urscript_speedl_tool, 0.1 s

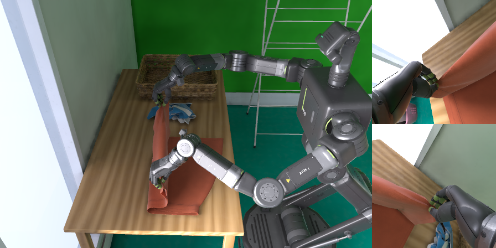R -108 839 1206, 0 100 0, -100 0 1, 2, tips 18 43 122, 23 61 125, 3 59 125, -12 54 122, -28 56 109. L -94 937 828, 0 100 0, 100 0 4, 0, tips 16 -44 122, 20 -59 126, 4 -58 125, -12 -53 122, -28 -55 109. Base. Camera 1080, 0 62 78, 100 0 0

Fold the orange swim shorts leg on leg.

speedl(in_tool([-0.005, 0.061, -0.018, 0.00, 0.00, 0.00]), a=5) # right
rq_move(255) # right
set_thumb([0.000, 0.000, 0.000]) # right
set_index([0.000, 0.000, 0.000]) # right
set_middle([0.000, 0.000, 0.000]) # right
set_ring([0.000, 0.000, 0.000]) # right
set_little([0.000, 0.000, 0.000]) # right
speedl(in_tool([0.006, -0.045, -0.014, 0.00, 0.00, 0.00]), a=5) # left
rq_move(255) # left
set_thumb([0.000, 0.000, 0.000]) # left
set_index([0.000, 0.000, 0.000]) # left
set_middle([0.000, 0.000, 0.000]) # left
set_ring([0.000, 0.000, 0.000]) # left
set_little([0.000, 0.000, 0.000]) # left
set_base([0.000, 0.000, 0.00])
